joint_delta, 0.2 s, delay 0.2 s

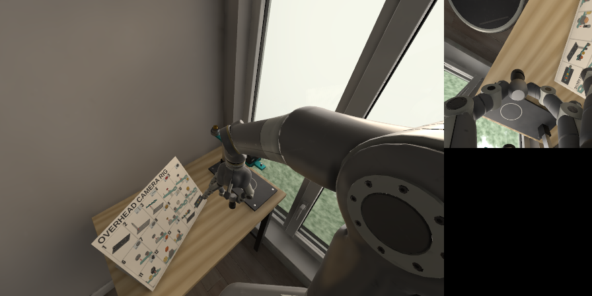R joints 1 1 23 125 -17 63 -69, 421 148 250, 0 1 -100, 27 96 1, 22, tips 0 -24 174, 30 102 174, 0 22 177, -30 97 176. Torso joints 732. Base. Camera 24 162 830, 76 5 -65, 7 -100 0

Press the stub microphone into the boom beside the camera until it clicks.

R549554462358442614192485t500537480i500499501m500443461r500498501 B500500500
